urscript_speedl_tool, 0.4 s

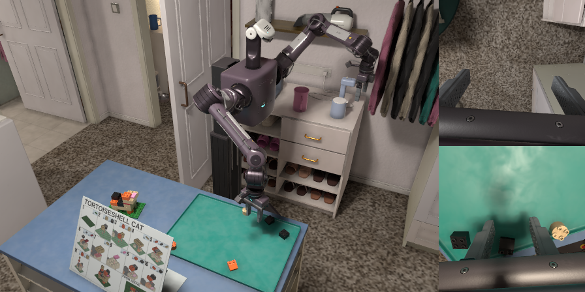R 113 1105 1087, 0 100 1, -72 0 69, 46. L 691 868 1687, 0 100 0, 57 0 82, 110. Base. Camera 2036, -2 57 82, 100 3 0

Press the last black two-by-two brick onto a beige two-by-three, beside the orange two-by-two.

speedl(in_tool([-0.112, -0.187, 0.034, 0.02, 0.00, 0.16]), a=5) # right
rq_move(148) # right
speedl(in_tool([0.000, 0.000, 0.000, 0.00, 0.00, 0.00]), a=5) # left
rq_move(0) # left
set_base([0.000, 0.000, 0.000])
